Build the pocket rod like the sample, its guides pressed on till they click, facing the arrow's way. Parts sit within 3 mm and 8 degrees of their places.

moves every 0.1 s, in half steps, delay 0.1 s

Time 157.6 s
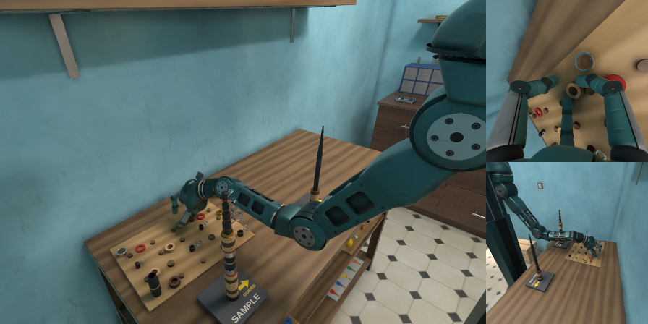C529 R442643424447583515572554457031t500477653i520512652m478512653e536602366

Ri495497497
R499498499
R499490499
R500478500
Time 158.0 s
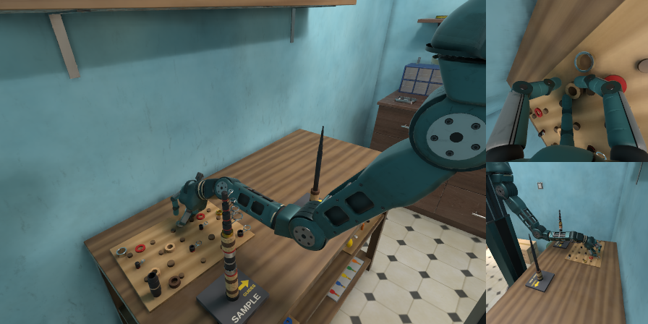C529 R442643424447584515573554457027t500481651i520511651m479512652e536602366

R500472500
R500472500
R500476500
hold
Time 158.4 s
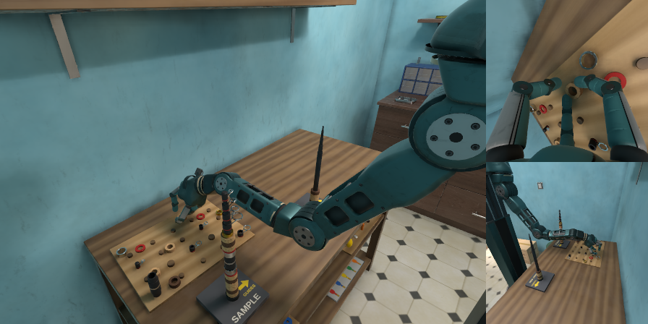C529 R442638424447583515572554457027t500481651i520511651m479512652e536602366

R500496500
hold
hold
hold
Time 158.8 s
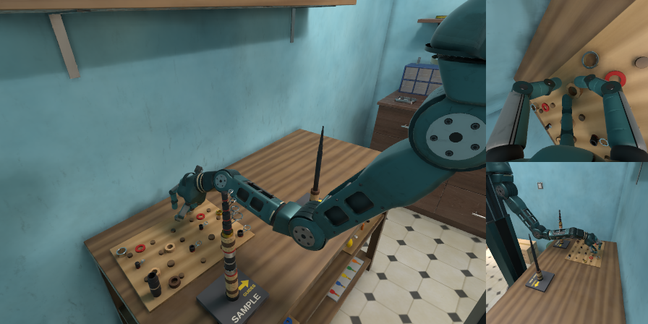C529 R442637424447583515572554457027t500481651i520511651m479512652e536602366

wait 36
R508482503
R519464507
R533450513
R543442518500498500500
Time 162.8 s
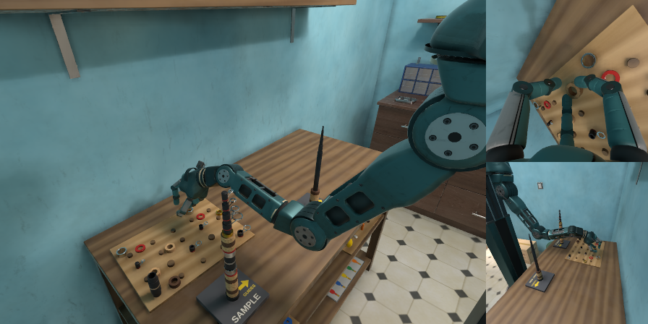C529 R446630425447583515572554457027t500481651i520511651m479512652e538603366

R554434524500496500500
R565428528500494500500
R571428528501494499500
R575430527500494497500
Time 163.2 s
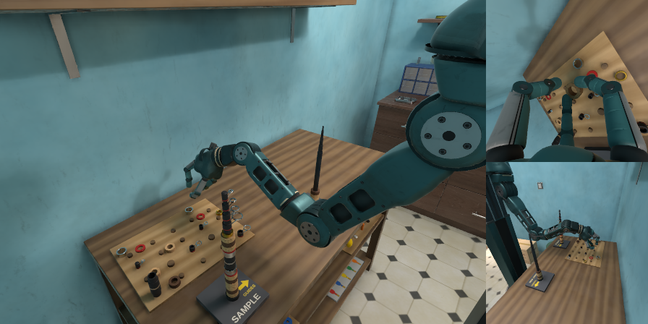C529 R457617430446583514573554459027t500481651i520511651m479512652e541603369

R579430525499492499500
R581432524500492500500
R581434521501494499500
R584436519500494497500
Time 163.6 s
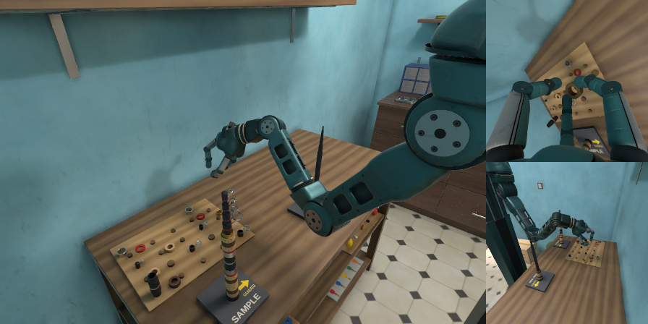C529 R477600436446584511576554464027t500481651i520511651m479512652e548601377

R585438517499492499500
R587440516499492499500
R587440513500494500500
R590442510501494499500
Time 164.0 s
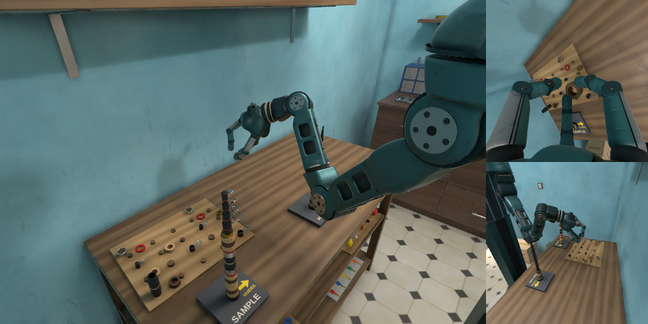C529 R493588439446584509578553467027t500481651i520511651m479512652e553598384

R590444508500492497500
R590444508499492499500
R593446505499494499500
R593448502499494499500
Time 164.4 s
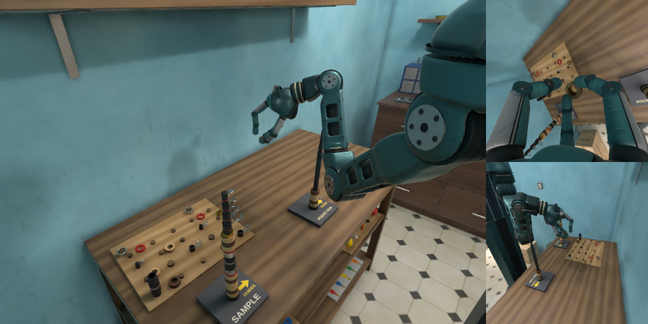C529 R513576440446584507580553472027t500481651i520511651m479512652e562593394

R594450499501492499500
R594452496501492499500
R592456495499494499500
R588464493499496499500
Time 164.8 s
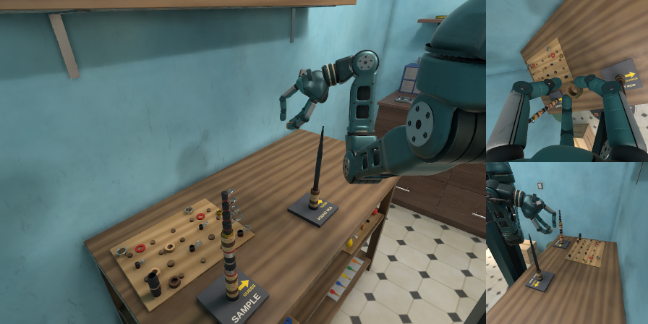C529 R534565440447584505582553476027t500481651i520511651m479512652e575585402

R577472493500496500500
R564480493
R548492494
R534502493
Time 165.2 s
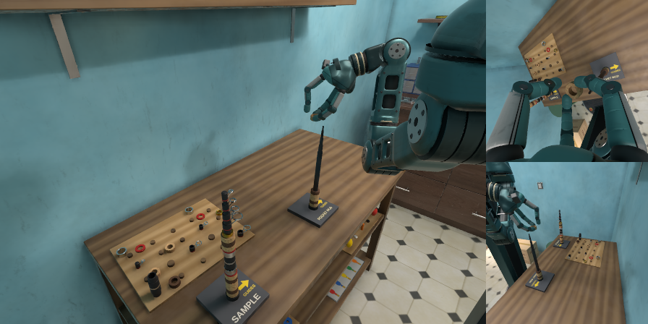C529 R550560438447584504582553478027t500481651i520511651m479512652e587580404

R521512497
R513522496
R506536497
R503548500
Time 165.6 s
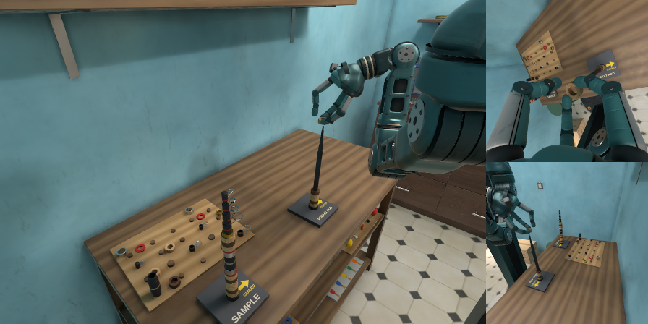C529 R555563437447584504582553478027t500481651i520511651m479512652e591581402

R500560500
R500568500
R499564499
R500554500
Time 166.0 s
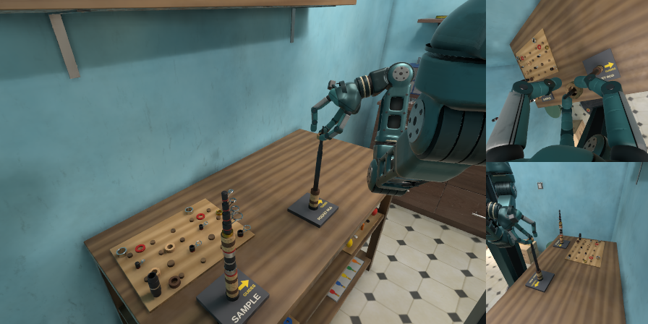C529 R555577437447585503582553478027t500481651i520511651m479512652e589590395

R500544500
R500538500
R500532500499500499500
R499528501497498500500
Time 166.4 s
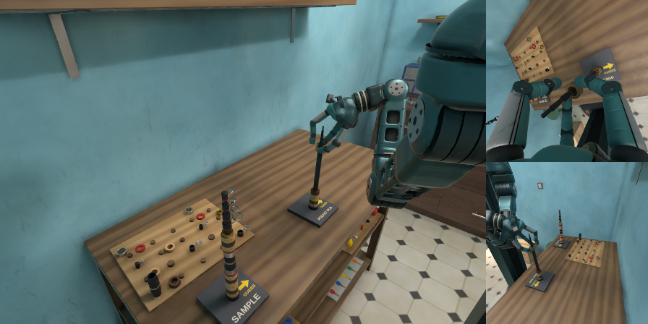C529 R555586437447585503582553478027t500481651i520511651m479512652e588595389

R499538501496500501500
R500548500496500501500
R500556500496500501500
R500560500496500501500
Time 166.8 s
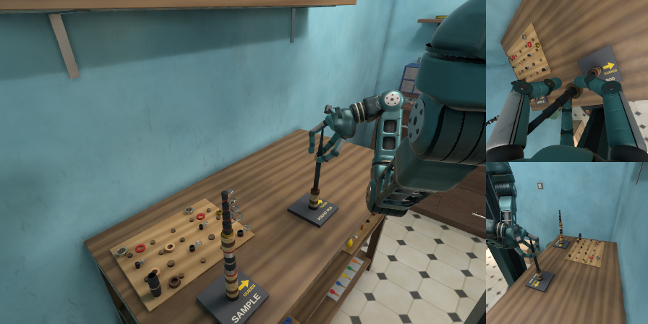C529 R555597437446584500582552477027t500481651i520511651m479512652e586600384

R500564500496500501500
R501564501497500500500
R500564500496500498500
R500562500
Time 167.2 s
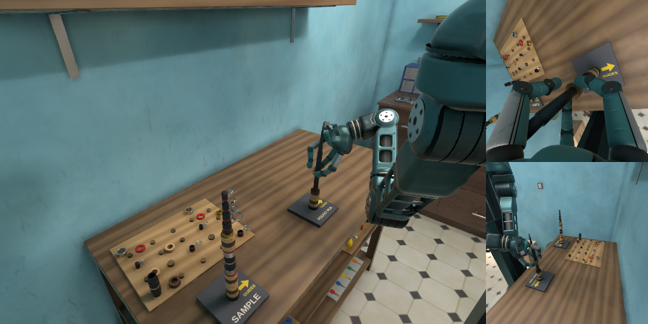C529 R555611437446584497582552475027t500481651i520511652m479512652e584603379

R500556500497500500500
R500550500
R500538500
R499524499
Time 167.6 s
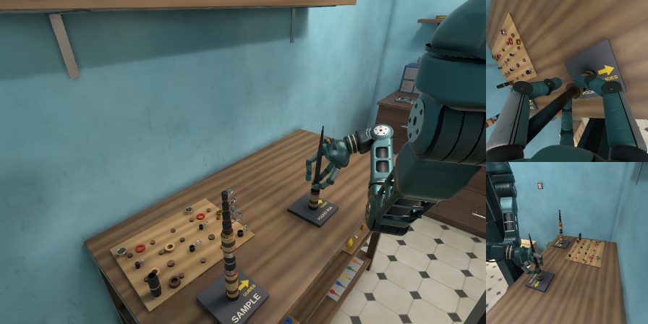C529 R555621438446584496582552474027t500481651i520511652m479512652e584605376

R500512500
R500504500
hold
hold
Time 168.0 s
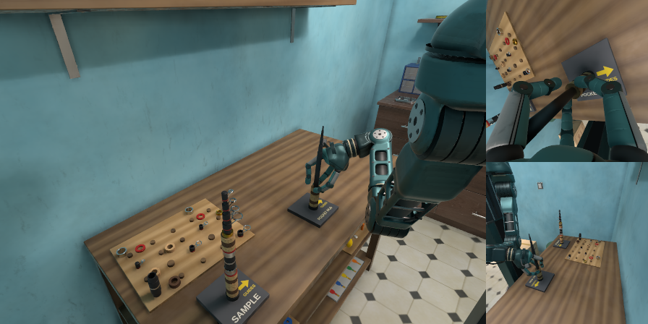C529 R555623437446584496582552474027t500481651i520511651m479512652e583605375

hold
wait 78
R500500500t500499500i497498499m505497498
R500498500t500495501i501500500m501500499
Rt500491502i505503501m497502500
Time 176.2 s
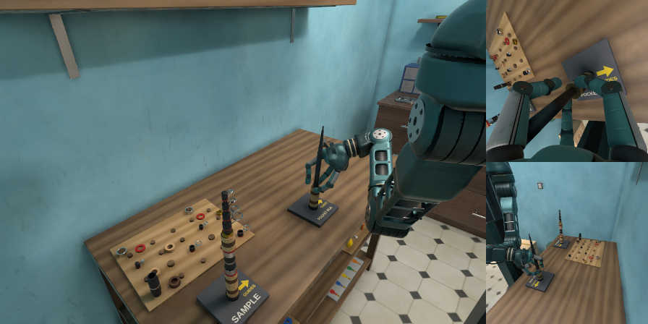C529 R555623437446584496582551474028t500481651i520511651m479512652e583605375

R500498500t500491501i506503501m495503500
R506490503t500494501i505503501
R512478505
R523466511i501501500
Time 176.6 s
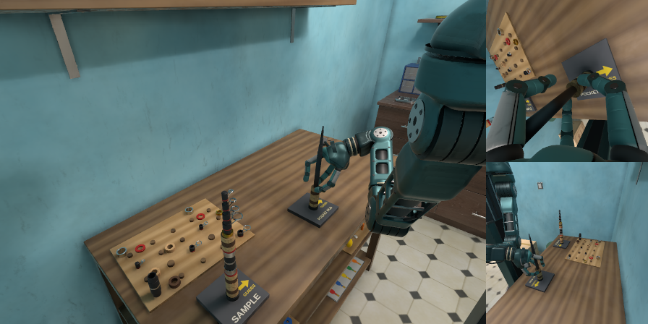C529 R556621438446584496582551474042t500471652i525515652m475515652e584605376

R533458516
R539454519
R537452520
R523448528
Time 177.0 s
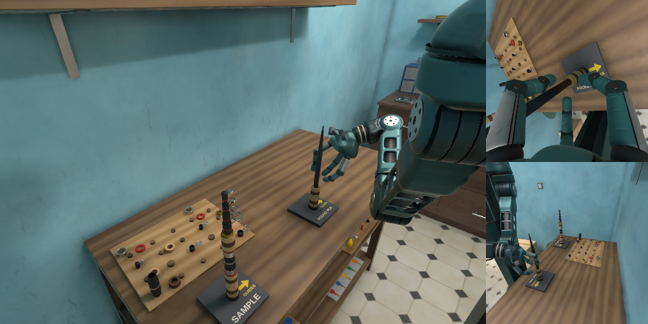C529 R564611442446584496582552474043t500471653i526515652m474515652e589599383

R507446537
R490440549500496500500
R477432558503494500500
R464428565503490500500
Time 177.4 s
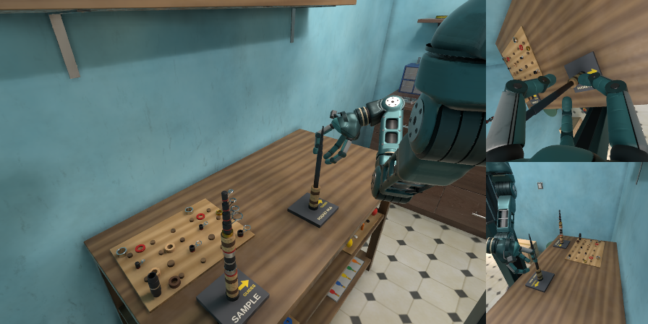C529 R563600450446584495582552476043t500471653i526515652m474515652e591593392

R454428566503488500500
R446428565504486499500
R439432563504486499500
R432436559504486499500
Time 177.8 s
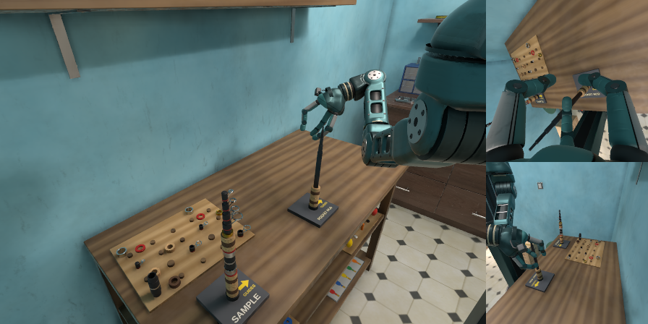C529 R553584465447584491584552485043t500471653i526515652m474515652e588576407

R425442554506486500500
R415450549506486500500
R407460540506486500500
R404476525504486499500
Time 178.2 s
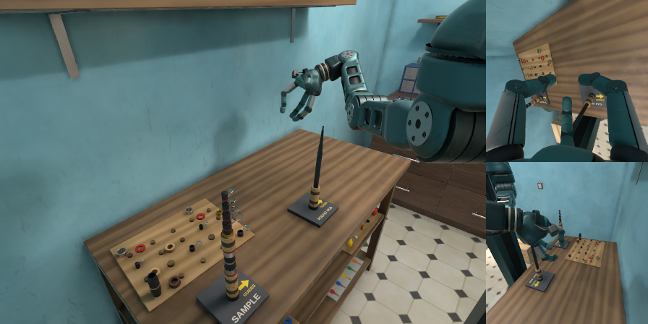C529 R533571477448585488585552498043t500471653i526515652m474515652e575548420

R406490512504488499500
R407506498504488499500
R402520483504486502500
R402534472504486502500
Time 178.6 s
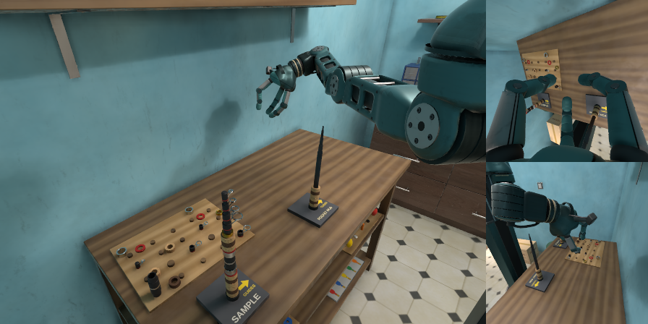C529 R515571477450585485586551507043t500471653i526515652m474515652e566537421

R407544463506486500500
R417554453504486499500
R424558445503486500500
R431562441504484502500
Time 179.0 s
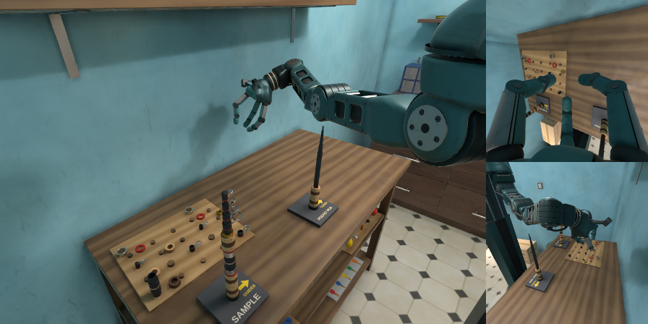C529 R494583467452586482584551519043t500471653i526515652m474515652e552551417

R435566440504484502500
R439568439503486500500
R442570436503486500500
R444570435503484500500
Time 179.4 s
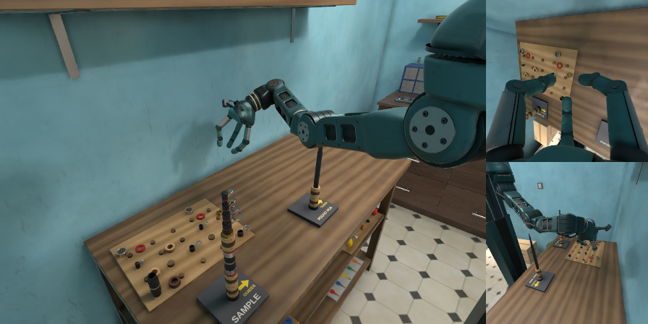C529 R482596455454586480582550528043t500471653i526515652m474515652e546562411

R447570435503484500500
R451570437503488503500
R452570438503490503500
R456562445501492501500
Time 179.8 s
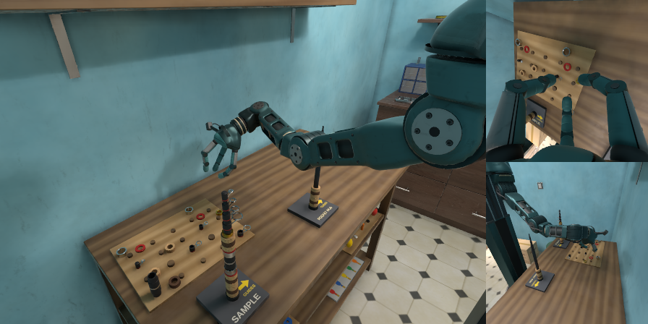C529 R470611441455586477578550538043t500471653i526515652m474515652e540573403

R461552454500494500500
R468542467
R473532479
R484518488
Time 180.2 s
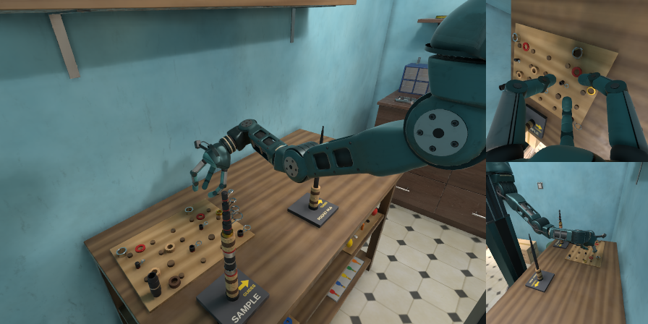C529 R462622432456586475576550541043t500471653i526515652m474515652e535578397

hold
hold
hold
R500500500
R500506500e500508500
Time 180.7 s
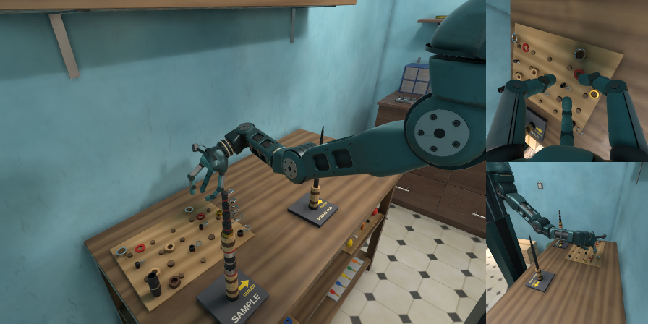C529 R461623431456586475576550541043t500471653i526515652m474515652e534578396

R500522500e500522500
R500536500e500536500
R499544501e500542500
R499542501e500544500
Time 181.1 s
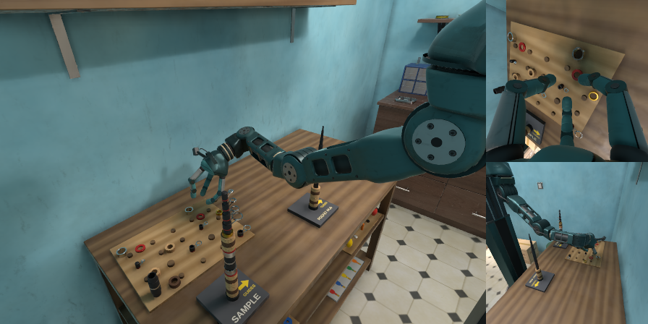C529 R461628431456586475576550541043t500471653i526515652m474515652e534583396

R500530500e500536500
R500514500e499518499
hold
hold
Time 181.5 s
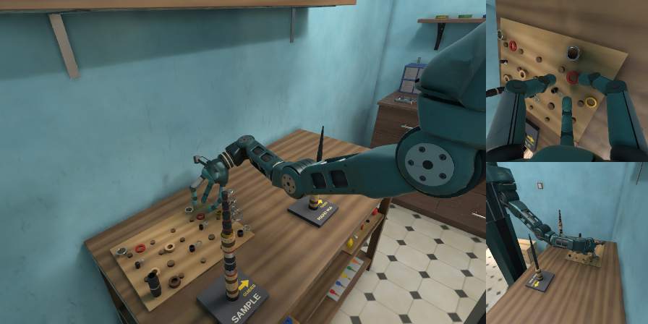C529 R461635431456586475576550541043t500471653i526515652m474515652e534590396

hold
hold
hold
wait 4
R493512495501500499500t500501500i499500500m501500500
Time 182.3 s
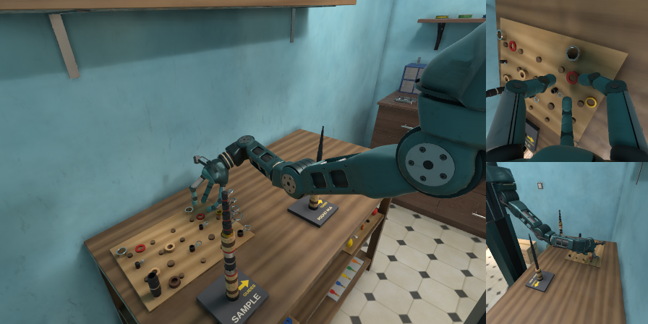C529 R461635431456586475576550541043t500471653i526515652m474515652e534590396

R486524491t500507498i492496498m507496498
R482532489t500502500i498499500m502499500
R483530491501500501500t500506498i493496498m507496498
R488526492t500497501i502501501m498501501
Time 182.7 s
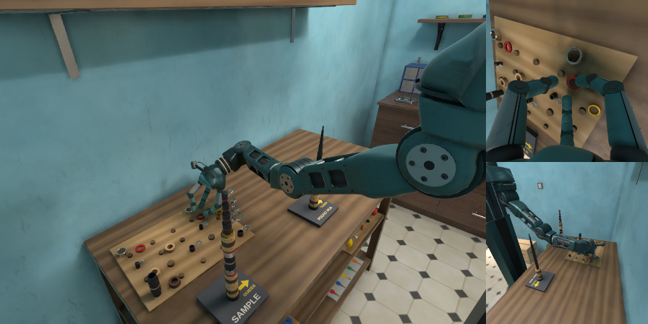C529 R457641429456587476576550541034t500475652i522513652m478513652e532589396

R490518495
R496508498
R497502500t500499500
hold
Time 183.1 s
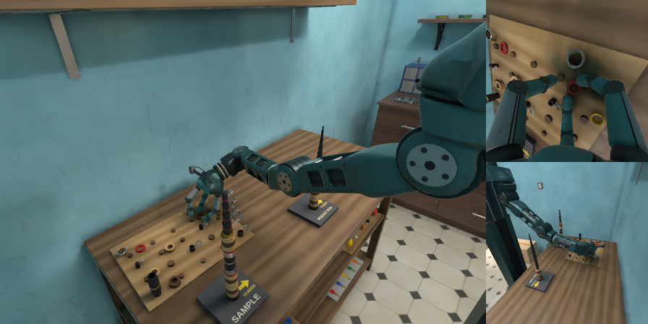C529 R456643428456587476576550542038t500472653i523513652m476514652e531588396

R500500500
Rt500503500i498499500m502499500
R500502500t500504500i496498500m504498500
R500504500t500504500
Rt500505500i496498500m504498500
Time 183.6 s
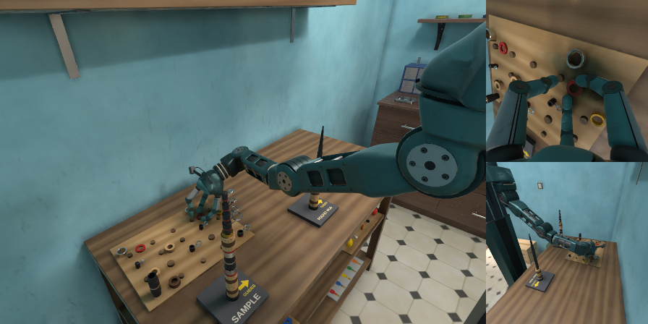C529 R456644428456587476576550541031t500476652i521512652m479512652e531587396

R500500500t500504500i496498500m504498500
R500498500t500504500i496498500m504498500
R500494500i497498499m503498499
R500490500t500502499i496498498m504498498
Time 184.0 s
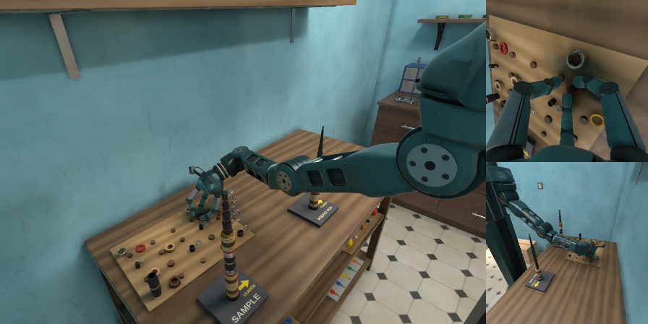C529 R456643428456587476576550542024t500480652i518510653m482510653e531587396

R500486500t500502499
R500482500
R500480500
R500480500
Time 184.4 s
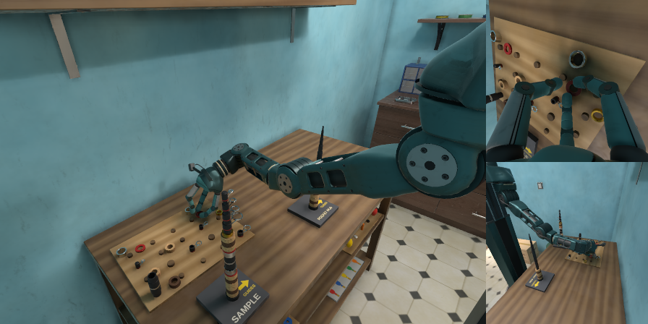C529 R456640428456587476576550541023t500482651i518510652m482510652e532589395

R501480499
hold
R500496500
hold
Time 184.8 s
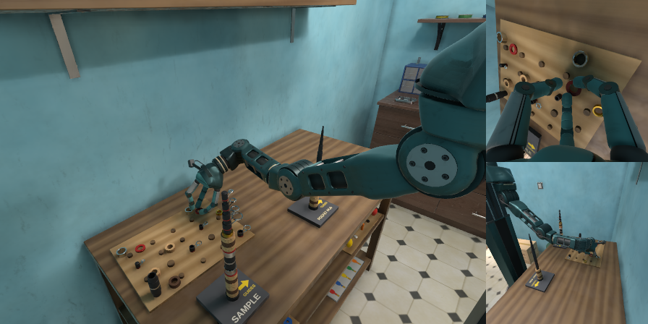C529 R456637428456587476576550541023t500483651i518510652m482510652e532590395

hold
hold
R503490503514500509500
R505476506526502517500
R513462502529502520500
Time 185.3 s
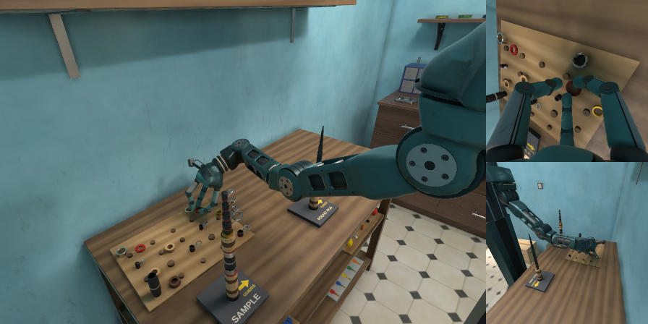C529 R456636429454586480575550543023t500483651i518510652m482510652e533592393

R521450497527504521500
R534438493524504521500
R543428491519506518500
R553420490511506515500
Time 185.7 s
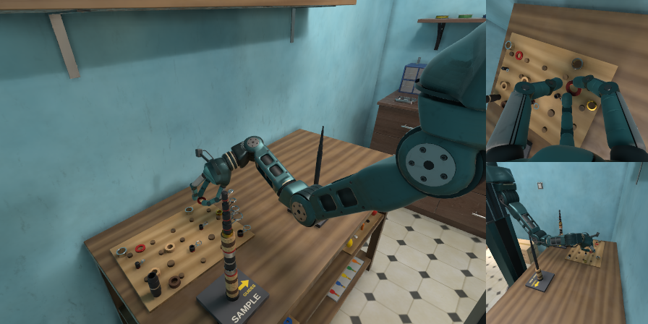C529 R460625429441580499568551552023t500483651i518510652m482510652e541605385

R560416489505506512500
R566416489502506509500
R567418488501508507500
R571418490501508507500
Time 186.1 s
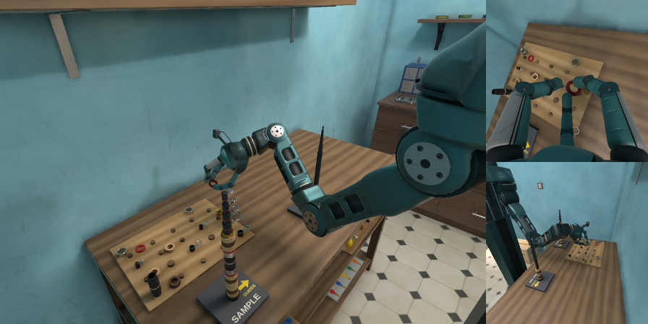C529 R473607427434575507566554552023t500483651i518510652m482510652e548610383

R574422490501508504500
R577424493504510502500
R578424497506512500500
R581426500506514497500
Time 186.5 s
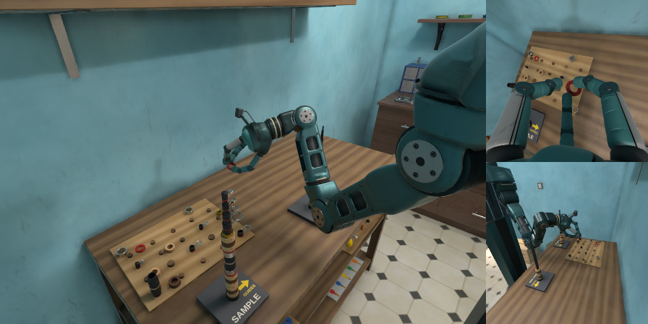C529 R491588425432572515568555548023t500483651i518510652m482510652e556609387

R581430503506514497500
R582432507506516497500
R584434510506518495500
R586436514503520492500
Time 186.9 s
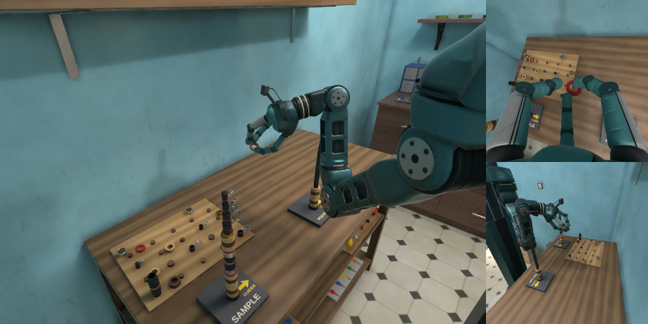C529 R507575425435572524574552543023t500483651i518510652m482510652e562604394

R585438517499520490500
R587442522493522490500
R589448525486524491500
R585458526479522492500
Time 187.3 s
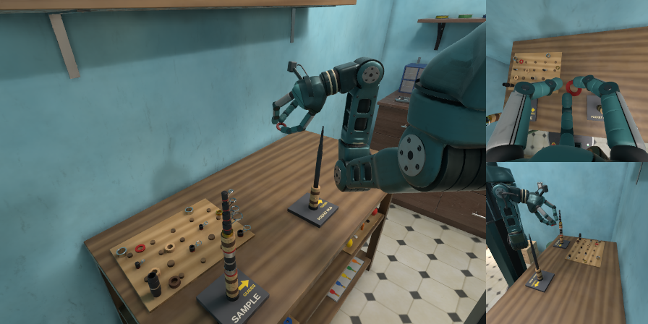C529 R526562429444576534583547530023t500483651i518510652m482510652e573592406

R581466524473522494500
R573476521470520497500
R564486520469518498500
R554500518470514500500
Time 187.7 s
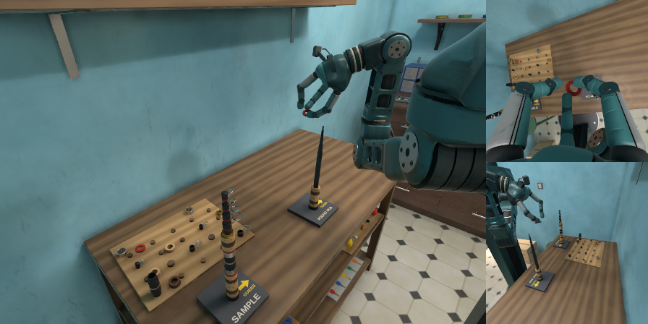C529 R546554435453585525588547505023t500483651i518510652m482510652e588578412

R545514514473512500500
R531528507477508502500
R517536501481506503500
R506540497489502502500
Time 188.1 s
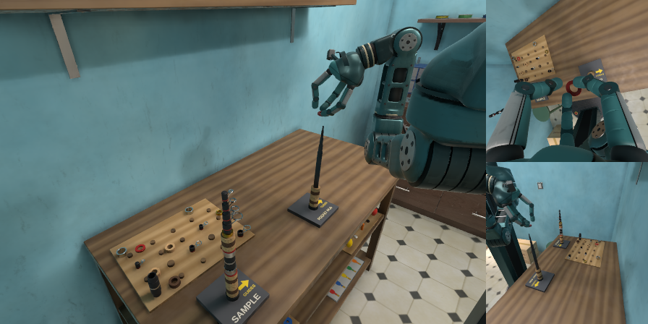C529 R554557437454588513587548490023t500483651i518510652m482510652e592578411

R500542497496500501500
R499550499499500501500
R500558500
R500564500
